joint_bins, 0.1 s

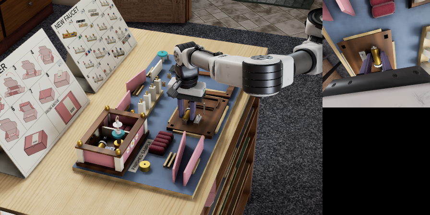R joints -85 105 102 124 -96 -72 -136, 603 171 50, 0 -1 -100, 98 18 0, 25. Torso joints 656. Base. Camera -72 1401 1060, 44 -69 -57, -86 -52 -2

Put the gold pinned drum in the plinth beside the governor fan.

128 128 127 128 127 128 128 75 128 128 128 128
